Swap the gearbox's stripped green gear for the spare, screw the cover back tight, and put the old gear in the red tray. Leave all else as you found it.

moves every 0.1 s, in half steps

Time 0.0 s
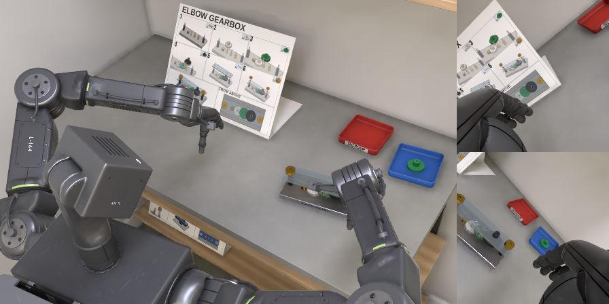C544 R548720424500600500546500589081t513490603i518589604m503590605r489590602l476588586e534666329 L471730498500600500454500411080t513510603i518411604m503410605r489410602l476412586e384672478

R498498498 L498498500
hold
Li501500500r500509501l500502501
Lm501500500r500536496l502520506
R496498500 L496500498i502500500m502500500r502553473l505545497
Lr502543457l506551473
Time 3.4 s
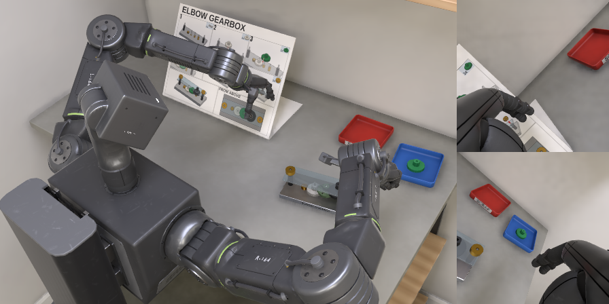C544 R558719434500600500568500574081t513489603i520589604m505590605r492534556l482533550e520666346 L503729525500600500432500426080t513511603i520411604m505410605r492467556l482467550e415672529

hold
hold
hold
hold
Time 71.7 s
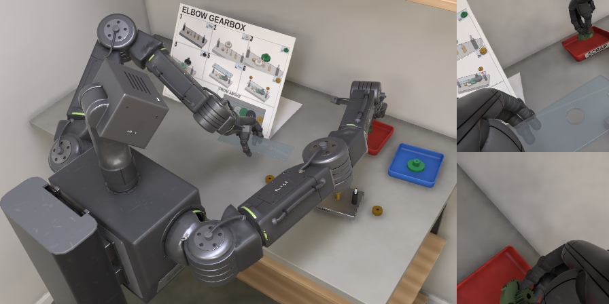C544 R577755529500600500549500587007t512529604i520550605m505547605r492536547l482535543e534704440 L498744503520597489454500411036t513489604i520436605m505444605r491464547l482465543e421670526

R496512496502500496500
R496524494502500494500
R496532494500500494500
R496532494500500496500
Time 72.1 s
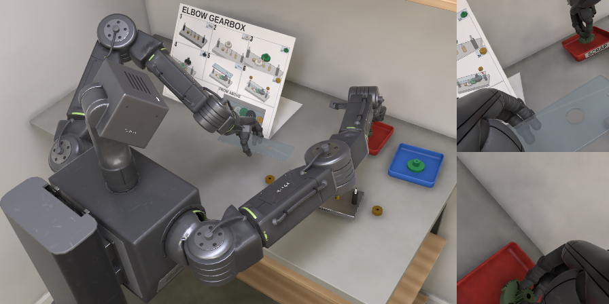C544 R577759528502600501549498587007t512529604i520550605m505547605r492536547l482535543e535705439 L498744503520597489454500411036t513489604i520436605m505444605r491464547l482465543e421670526

R496528496
R496522496t501509497i499495499m500496498
R496514498t500503499i500498499m500499499
R496506498500498500500t500499500i500501500m500501500
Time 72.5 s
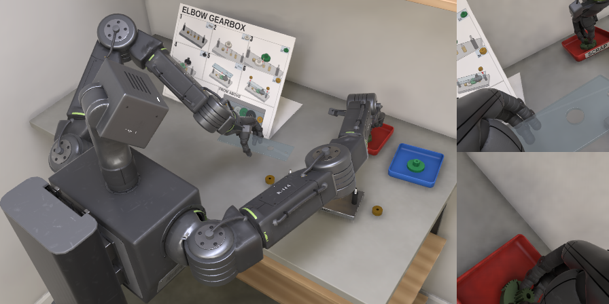C544 R577763528503600501549497587008t512529604i520551605m505548605r492536547l482535543e535707439 L498744503520597489454500411036t513489604i520436605m505444605r491464547l482465543e421670526

Rt500499500m500501500
Rt500498500i500502500m500502500
Rt500498500i500503500m500502500
Rt500494500i500506500m500507500r500499501l500500501
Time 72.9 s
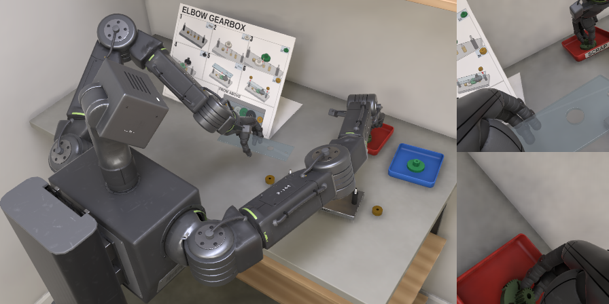C544 R577764528503600501548498588012t512527604i520553605m505550605r492536547l482535543e535708439 L498744503520597489454500411036t513489604i520436605m505444605r491464547l482465543e421670526

Rt501491500i500507500m500509500r500497503l500500502
Rt501490500i500504500r500499505l501498504
Rt501492500r500499504l500499503
R498498496l501498503
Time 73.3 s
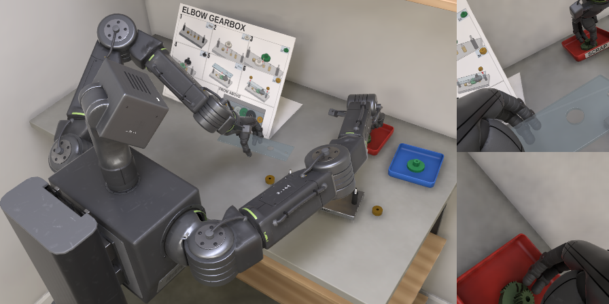C544 R577764528503600501548498588029t513517604i520559605m505559605r492534551l482534546e535708439 L498744503520597489454500411036t513489604i520436605m505444605r491464547l482465543e421670526

R498498494t500501500r500501503l500499503
Rt500503500r500501503
hold
Rt500502500l500500501
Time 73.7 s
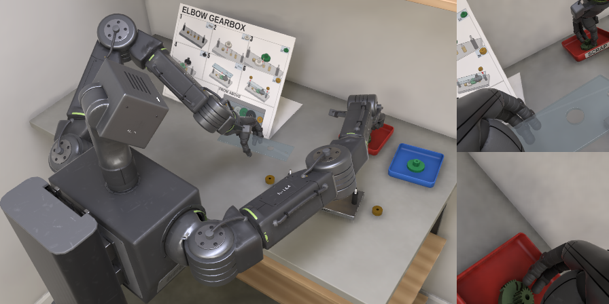C544 R577764528503600501548498588027t513519604i520559605m505559605r492534555l482533550e536708439 L498744503520597489454500411036t513489604i520436605m505444605r491464547l482465543e421670526

Rr500499501
hold
R496488498
R496472498e498482504 Le502502500
R505454488500502500500
R522442469500506500500
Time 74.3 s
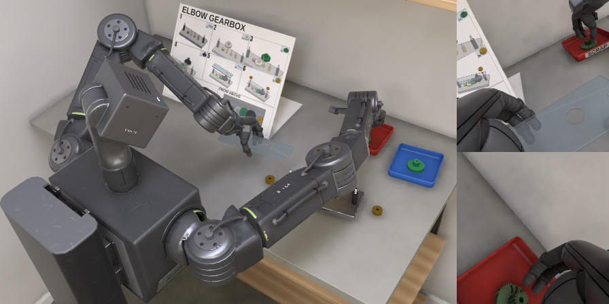C544 R577760528503600501548498588027t513519604i520559605m505559605r492533555l482533550e536705438 L498744503520597489454500411036t513489604i520436605m505444605r491464547l482465543e421670526

R542444447500514500500
R563460424500520502500
R574478411500524504500
R580486405498524504500
